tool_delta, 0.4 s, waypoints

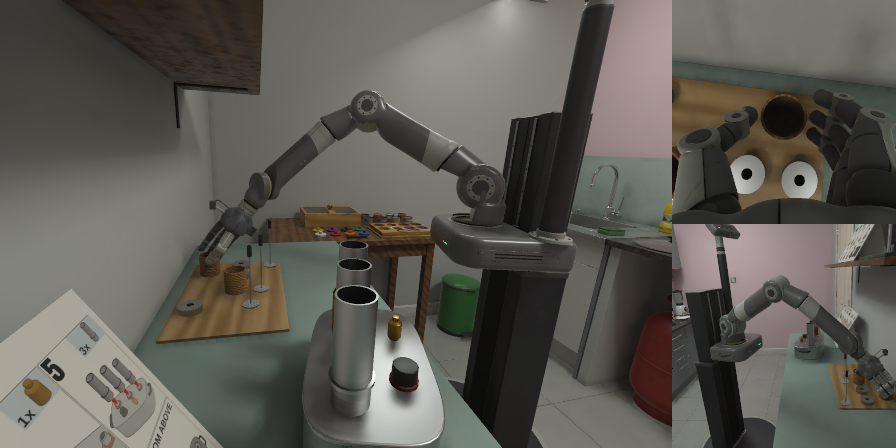R -385 349 940, -59 79 -19, -31 0 95, 71, tips 0 -48 175, 30 46 178, 0 46 178, -30 46 178. Base. Camera 419, 1 24 97, 100 -4 0

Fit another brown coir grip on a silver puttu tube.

R494500508500500500501t500499500i500500500m500500500r500500500
